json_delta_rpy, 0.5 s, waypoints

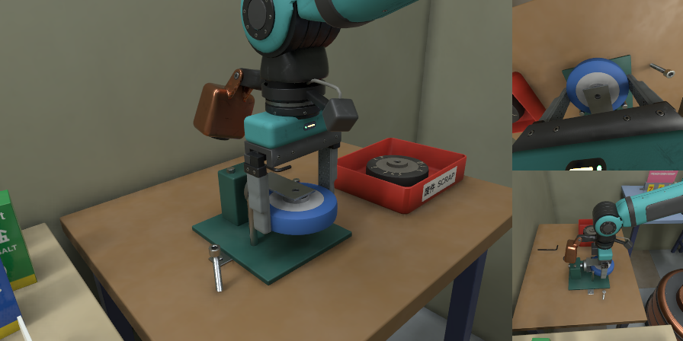R 700 0 65, 0 0 -100, -2 100 0, 99. Camera 382 297 296, 74 -55 -39, -62 -78 -6

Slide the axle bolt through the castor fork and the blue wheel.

{"arm": {"position": {"x": -0.1, "y": 0.1, "z": 14.5}, "rotation": {"roll": 0.0, "pitch": -0.1, "yaw": 0.0}, "grip": 1.00}}
